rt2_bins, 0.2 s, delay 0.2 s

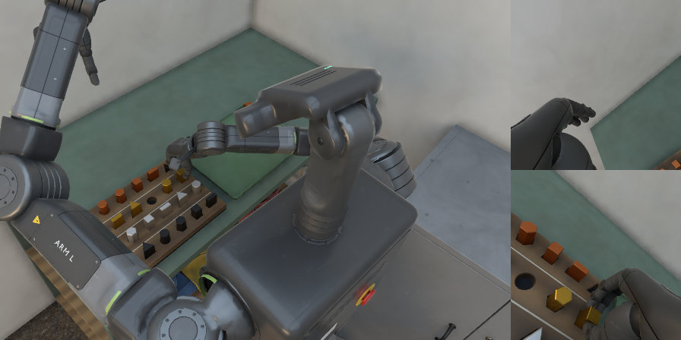R 503 -123 55, 0 0 -100, 100 9 0, 16, tips 15 30 124, 24 61 125, 6 61 126, -10 43 56, -22 41 51. L 565 50 454, 0 0 -100, -100 0 0, 96, tips 15 12 123, 21 -106 124, 4 -106 125, -13 -107 122, -28 -104 102. Base. Camera -172 323 992, 44 -49 -75, -69 -72 7

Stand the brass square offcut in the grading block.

0 128 128 129 128 128 128 206 128 124 128 128 131 128 128 131 128 128 128 128 128 128 128 128 128 128 128 128 128 0 128 128 128 128 128 128 128 128 128 128 128 128 128 128 128 128 128 128
